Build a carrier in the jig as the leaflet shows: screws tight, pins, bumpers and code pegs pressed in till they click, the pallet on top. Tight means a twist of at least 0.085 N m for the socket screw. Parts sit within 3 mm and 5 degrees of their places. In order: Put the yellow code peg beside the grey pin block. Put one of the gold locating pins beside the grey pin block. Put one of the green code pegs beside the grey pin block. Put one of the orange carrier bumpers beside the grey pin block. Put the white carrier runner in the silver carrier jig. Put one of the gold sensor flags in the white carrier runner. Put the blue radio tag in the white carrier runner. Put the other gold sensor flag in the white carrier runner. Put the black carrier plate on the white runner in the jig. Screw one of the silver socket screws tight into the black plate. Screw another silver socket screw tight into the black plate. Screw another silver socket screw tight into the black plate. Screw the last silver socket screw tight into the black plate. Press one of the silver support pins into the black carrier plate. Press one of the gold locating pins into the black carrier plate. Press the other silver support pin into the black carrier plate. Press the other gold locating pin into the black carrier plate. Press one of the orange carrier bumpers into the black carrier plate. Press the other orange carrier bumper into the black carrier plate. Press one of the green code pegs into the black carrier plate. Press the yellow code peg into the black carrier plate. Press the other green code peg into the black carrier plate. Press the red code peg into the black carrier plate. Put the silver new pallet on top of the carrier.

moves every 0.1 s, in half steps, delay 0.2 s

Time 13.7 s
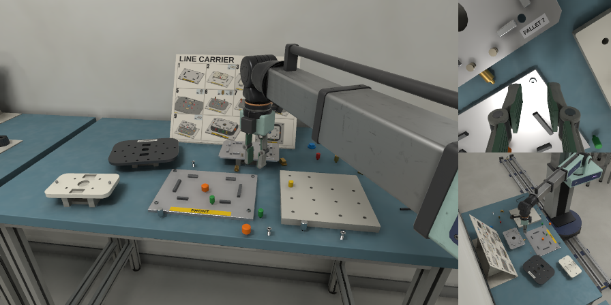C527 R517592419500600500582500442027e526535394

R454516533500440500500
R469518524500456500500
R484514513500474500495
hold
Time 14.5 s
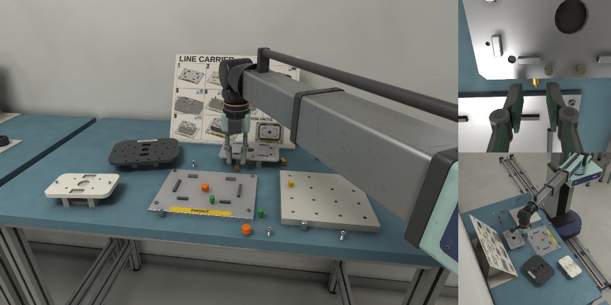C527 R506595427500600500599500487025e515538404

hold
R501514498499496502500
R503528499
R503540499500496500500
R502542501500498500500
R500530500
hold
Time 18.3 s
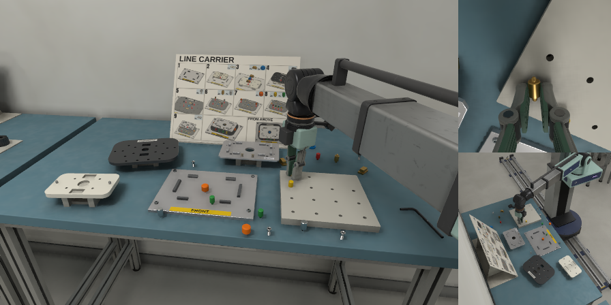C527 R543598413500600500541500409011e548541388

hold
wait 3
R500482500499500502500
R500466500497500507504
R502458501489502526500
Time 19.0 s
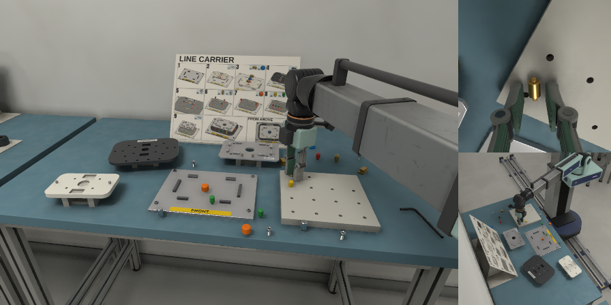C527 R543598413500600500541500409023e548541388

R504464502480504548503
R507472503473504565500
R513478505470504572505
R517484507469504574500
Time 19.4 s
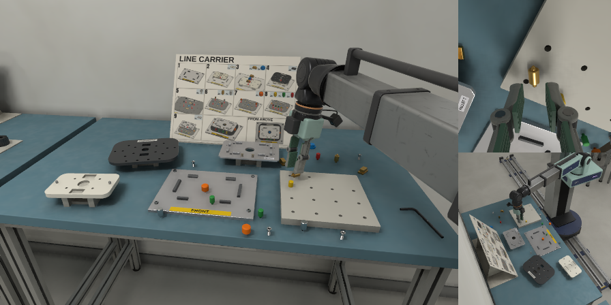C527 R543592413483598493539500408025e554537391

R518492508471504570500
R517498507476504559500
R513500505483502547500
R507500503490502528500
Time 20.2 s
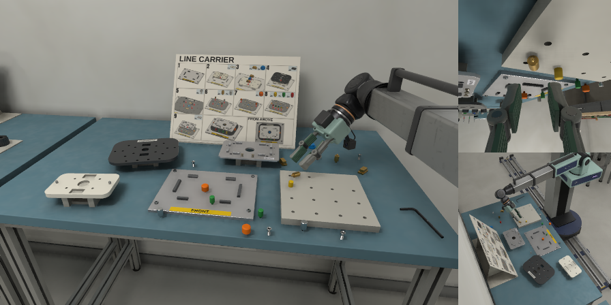C527 R547590414433569474536500407028e585549404

hold
R499516502500494500500
R499532502501488498500
R499544502501488498500
R499544502500492500500
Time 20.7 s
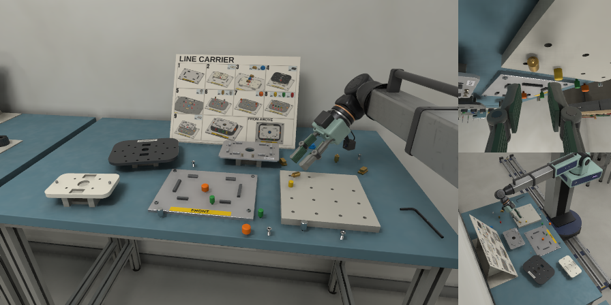C527 R547591414433569473538500407028e585549405

R500530500
hold
hold
hold
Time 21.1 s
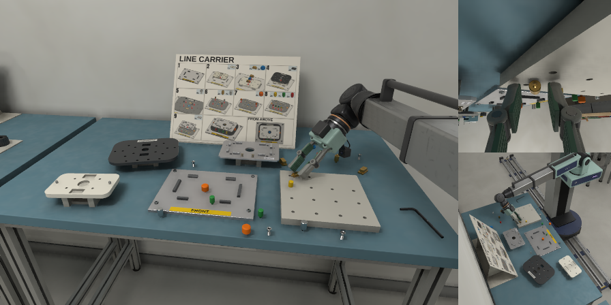C527 R547597415434569470542500409028e584555407

R500500500500500500472
hold
R500500500
hold
hold
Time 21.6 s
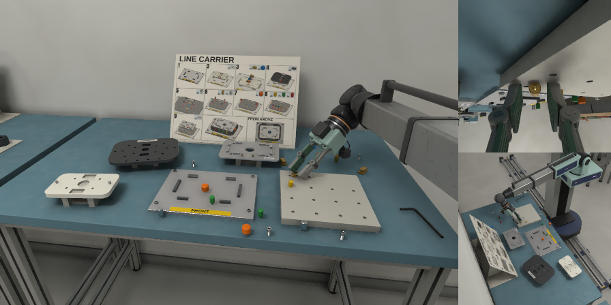C527 R547597415434569470542500409019e584556407

hold
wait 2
R494484493
R491466485
R487454479
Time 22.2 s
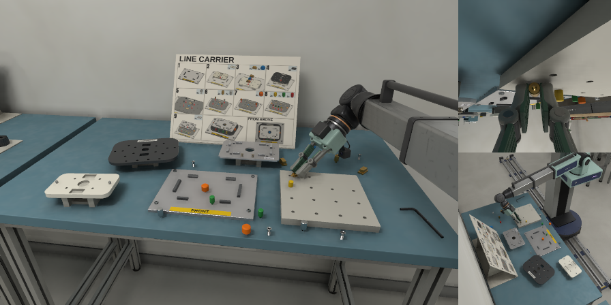C527 R547597415434569470542500409011e584556407

R488454478502500496500
R485466472506500485500
R484482465512502470500
R482492454521502455500
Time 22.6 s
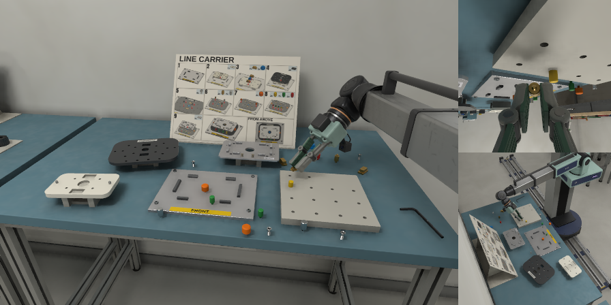C527 R545591412435570470542500409011e582550404

R479496446526502442500
R480498440530502432500
R478500439532504429500
R480500438532504427500
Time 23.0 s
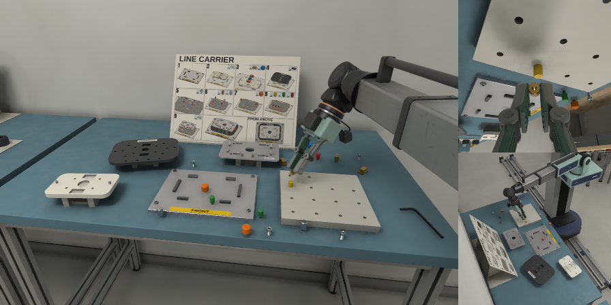C527 R542589404456587480541500409011e572541393

R480500438532504427500
R478500437532502427500
R478502439532502427500
R478502439531502426500
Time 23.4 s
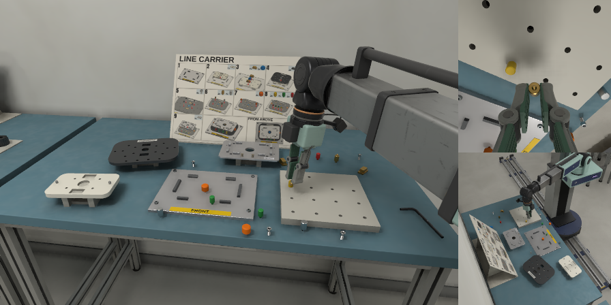C527 R538589393495600498539500408011e550534373

R480506440531504426500
R481510442527504429500
R483514447528504433500
R487518462522502446500
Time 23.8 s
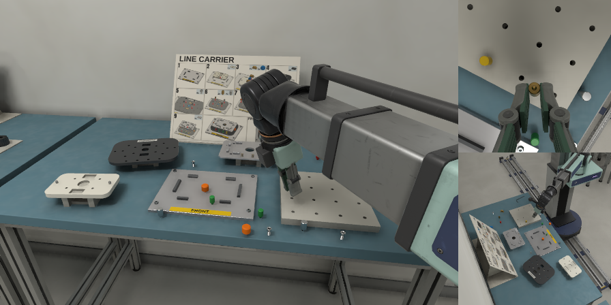C527 R535590384532594513538500407011e527537354

R492518477517502459500
R496514490508500475500
hold
hold
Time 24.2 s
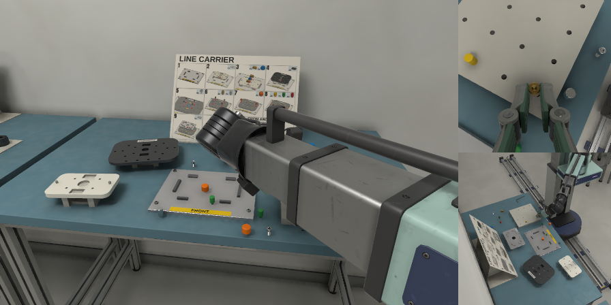C527 R533592377561576524536501407011e512548342

hold
hold
R500508500
R499516497
R499518497
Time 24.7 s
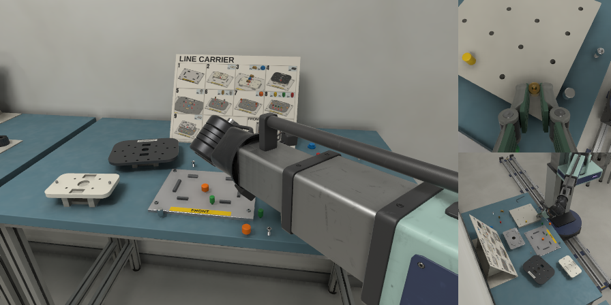C527 R533593377565572525536500407011e510551341

R499516497
R500512500
R500512500
hold
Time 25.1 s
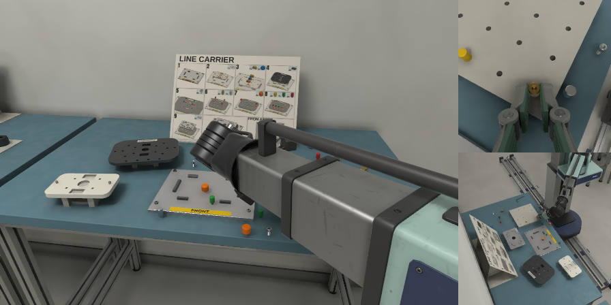C527 R532596376565572525536500407011e509553341

hold
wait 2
R500500500500502500514
R500500500500502500511
hold
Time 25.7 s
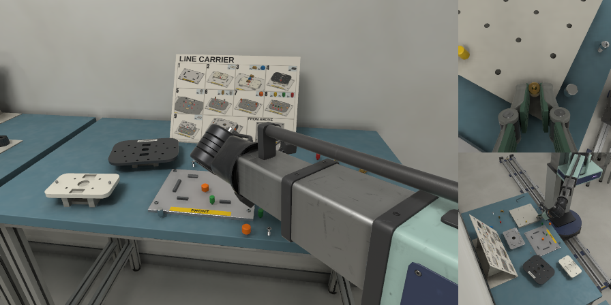C527 R532597376565572525536500407011e509554341

hold
hold
hold
hold
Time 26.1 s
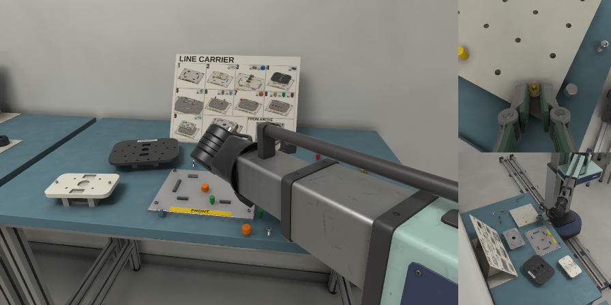C527 R532597376565572525535500407017e509554342

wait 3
R487492495
R474486489
R462476487
R458472487499500502500
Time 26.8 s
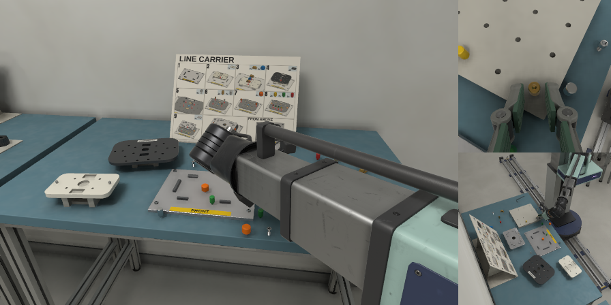C527 R532597376565572525535500407023e509554341

R456468497496500509500
R451468508494500519505
R434474524487500536500
R414482536481500551503
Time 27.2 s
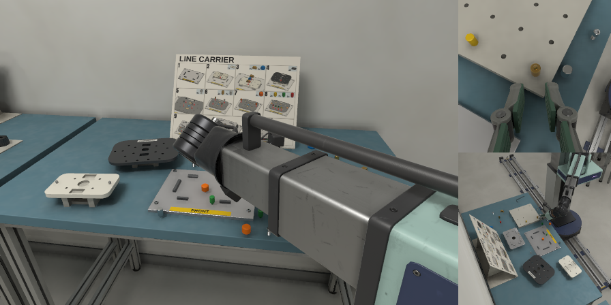C527 R525592374563574524535500407023e504550340

R395490545477500562500
R386498550474500567500
R389504549474498567500
R397506546477500562500
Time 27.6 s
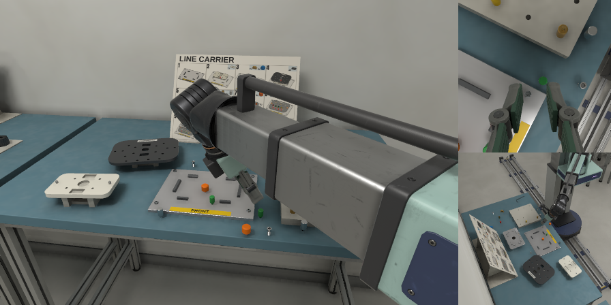C527 R510589380540590515535500406026e502539349

R418512535481500551500
R440514525486500540500
R466514514492500525504
hold
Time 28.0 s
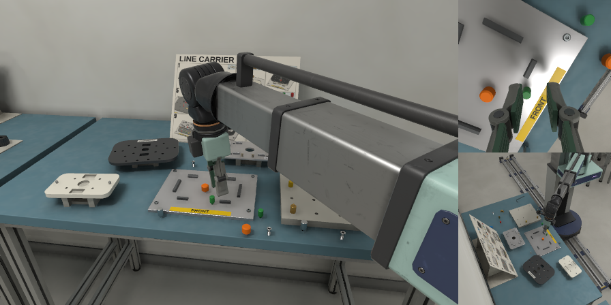C527 R494590387508600503536500407026e502534363

hold
hold
R502500501499500502497
hold
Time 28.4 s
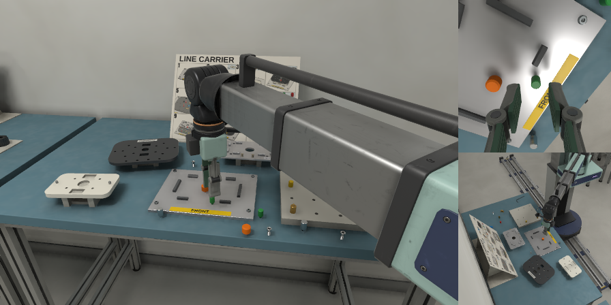C527 R491592388500600500536500407030e503535366

hold
hold
hold
R501514498501500498500
R500528496
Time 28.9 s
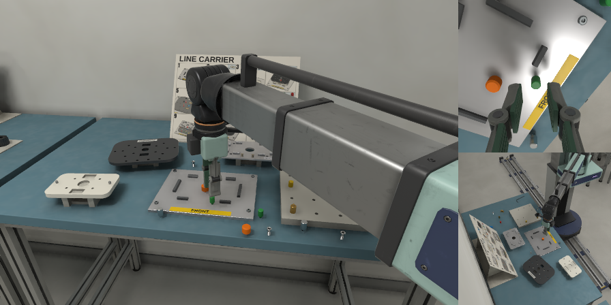C527 R491592388499600500536500407027e504535367

R500538496
R499536497
R500524500
R500514500
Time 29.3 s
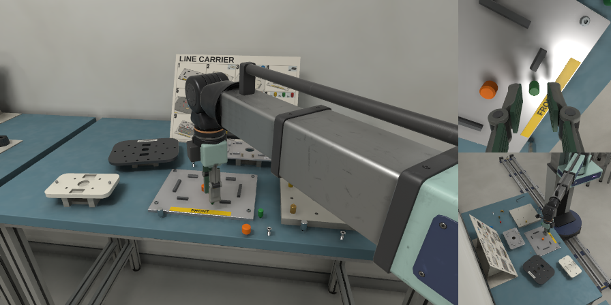C527 R491596388500600500536500407027e504538366

hold
hold
R500500500500500500473
hold
hold
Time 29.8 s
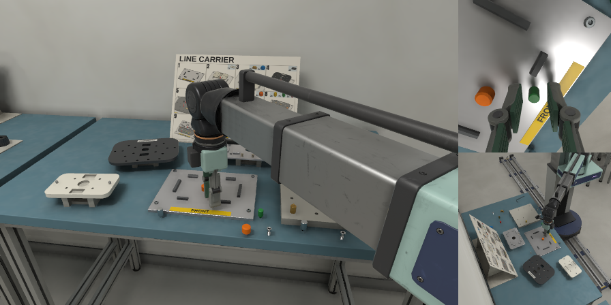C527 R491598388500600500536500407027e504541366

hold
hold
hold
hold
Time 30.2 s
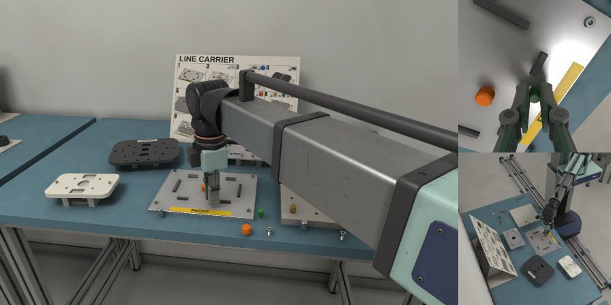C527 R491598388500600500536500407010e504541366

hold
R504482502
R513466501
R538456503
R568460502
R602472505
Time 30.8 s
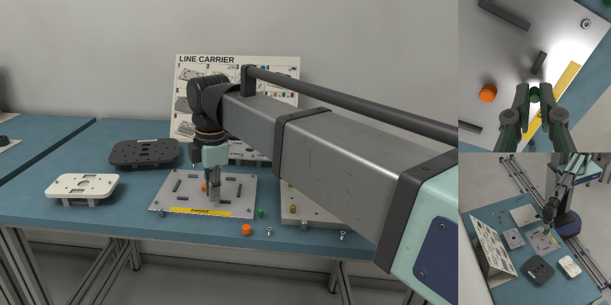C527 R492595388500600500536500407010e504539366

R621482505
R635492504
R637498505
R632502505
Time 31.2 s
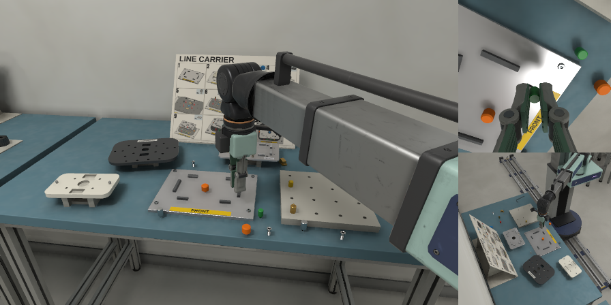C527 R509590389500600500536500407010e517535366

R623506506
R598512504
R572516504
R540514502
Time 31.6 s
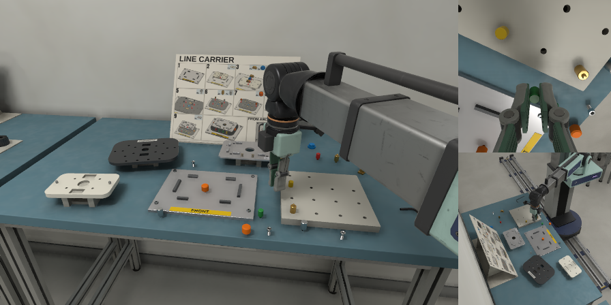C527 R530591390500600500536500407010e536535366

hold
hold
hold
hold
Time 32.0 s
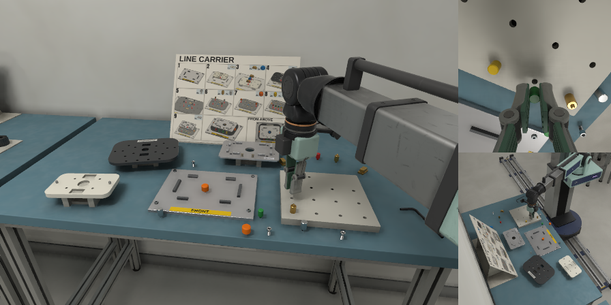C527 R537593390500600500536500407010e544536366

R500508500
R500518500
R502522501
R502520501
R500518500
R500516500
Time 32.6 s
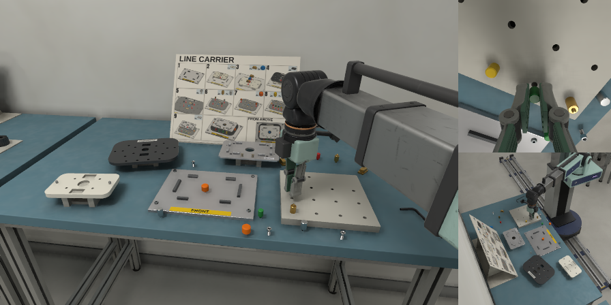C527 R537595390500600500536500407010e544538366

R500512500
R500506500
hold
hold
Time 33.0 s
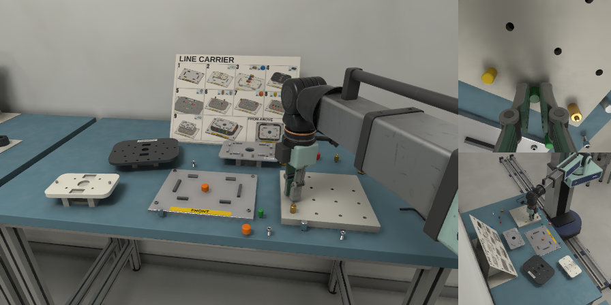C527 R538598390500600500536500407010e544541366

R500502500500498500514
R500502500500498500512
hold
hold
hold
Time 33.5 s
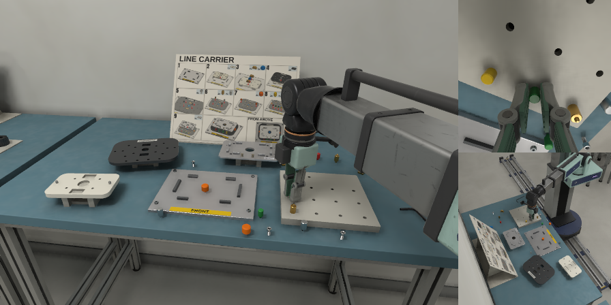C527 R538598390500600500536500407020e544541366

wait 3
R497482501
R493468501500500500504
R472456506
R446460510498500499503
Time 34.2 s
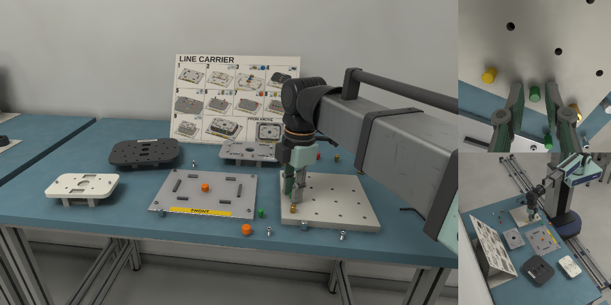C527 R537597390500600500536500407022e544541366

R415468517
R392478520
R380490524
R373496525500500500505
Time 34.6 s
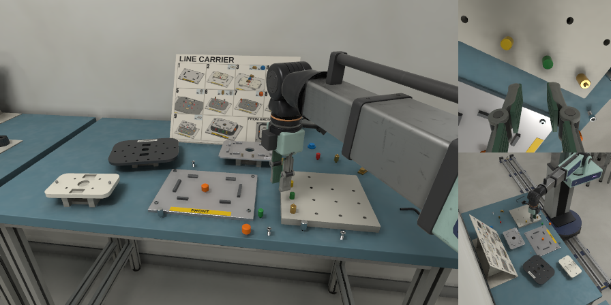C527 R528590392501600500536500407025e538535368

R370500526
R373502525501500503507
R380504524
R391506522
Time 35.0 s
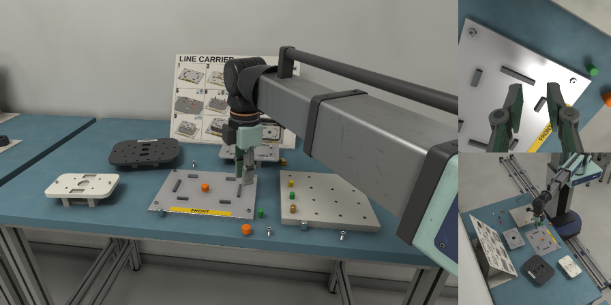C527 R507589396501600500536499407030e519534373

R413510518
R434514512
R465512507
R484508502
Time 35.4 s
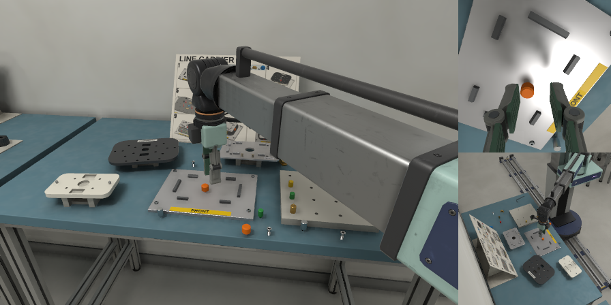C527 R489591400500600500536500407032e503534377

hold
hold
R500500500
hold
R500506500
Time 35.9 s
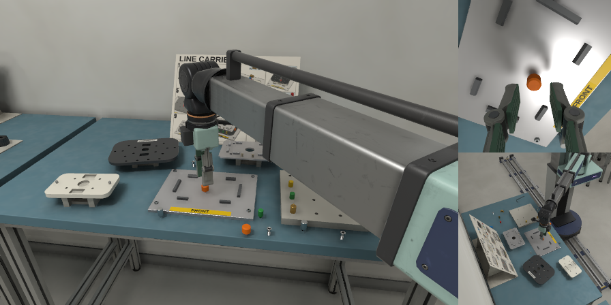C527 R486592400500600500536500407032e499536378

R499518502
R499530502500502500500
R499536502
R500532500
R500520500
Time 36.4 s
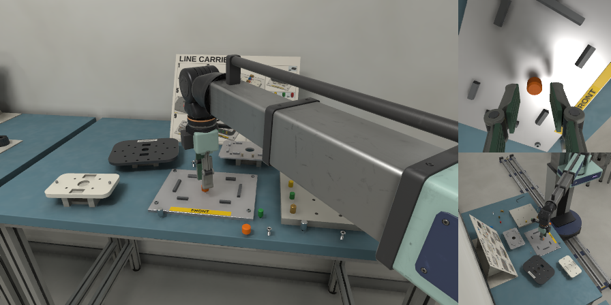C527 R486594400500600500536500407032e499538378

hold
hold
R500500500500500500476
hold
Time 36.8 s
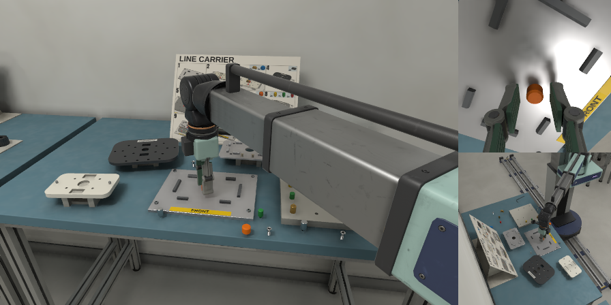C527 R486598400500600500536500407032e499541378

hold
hold
hold
hold
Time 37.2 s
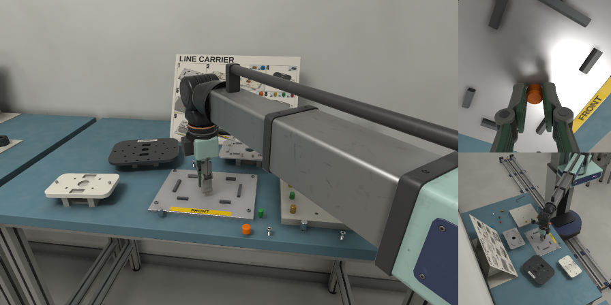C527 R486598400500600500536500407017e499541378

R504484502
R512468503
R535456510
R563458515
R593470526
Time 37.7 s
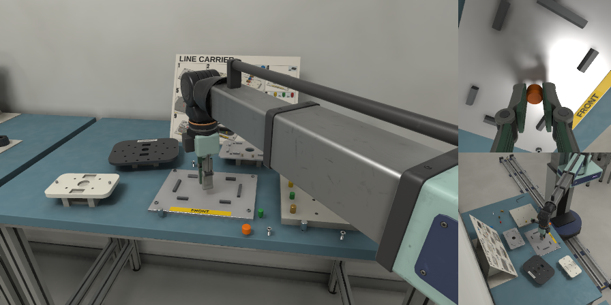C527 R487595401500600500536500407016e499539379

R617480531
R629492534
R633496534
R633500534
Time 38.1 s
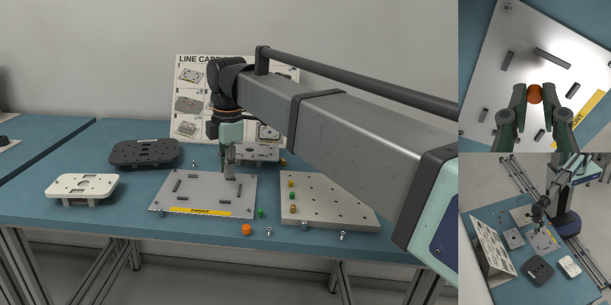C527 R503590405499600500536500407016e511534381

R631500533
R625504532
R615506530
R594512524
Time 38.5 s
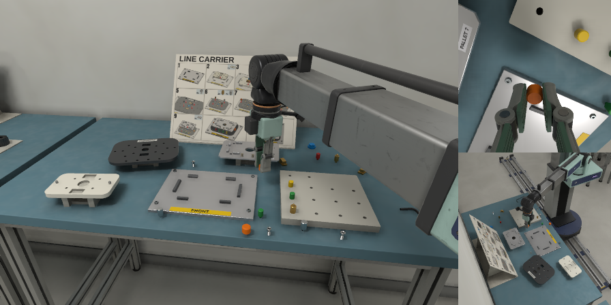C527 R525590410499600500536500407016e530534386

R569514518
R537512509
R517508505
hold
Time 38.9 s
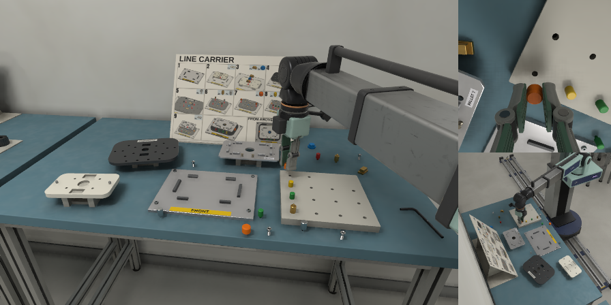C527 R540592414499600500536500407016e545535390

hold
hold
R500508500
R499518502
R499522502
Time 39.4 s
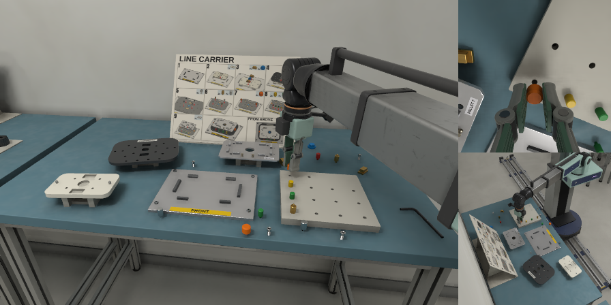C527 R541593415500600500536500407016e547536390

R499520502
R500518500
R500516500
R500512500
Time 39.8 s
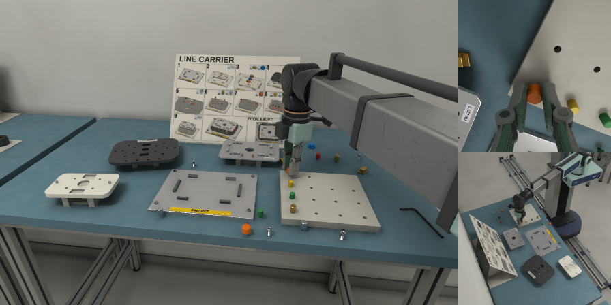C527 R541596415500600500536500407016e547539390

hold
hold
hold
R500500500498500499514
R500500500498500499511
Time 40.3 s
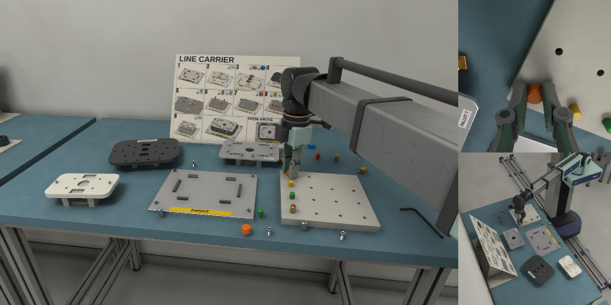C527 R541598415500600500536500407016e547541390

hold
hold
hold
hold
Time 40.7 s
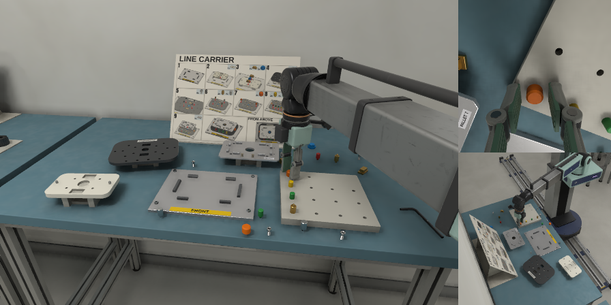C527 R541598415500600499536499407028e546541391

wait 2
R498482499
R492462499500500500505
R467446495501502498500
R438444492501506498511
R403456488500510500500
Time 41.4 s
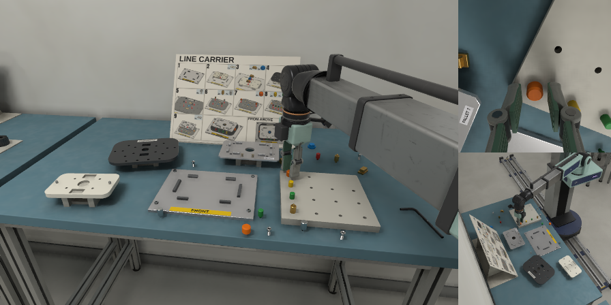C527 R541596415500600499536499407028e546539391

R381472485500512500506
R366488484500512500500
R362494484500512500506
R360498483500512500500
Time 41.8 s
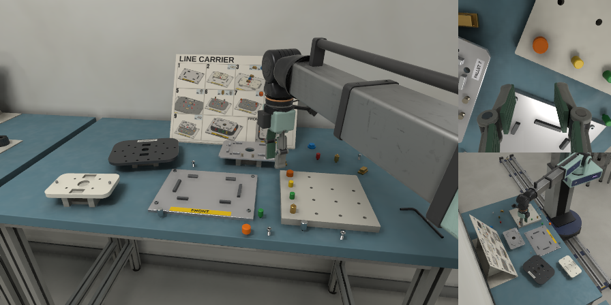C527 R527588413500600500531500405045e534532389

R360500483499512502506
R359500480499512502500
R361500481501512503506
R361500481502512501500
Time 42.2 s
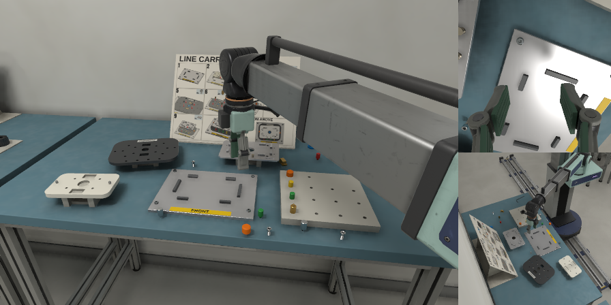C527 R504587410501600500525499403058e514531388

R360502483500512500506
R360502483500512500500
R360500483500512500506
R358500482499512502500
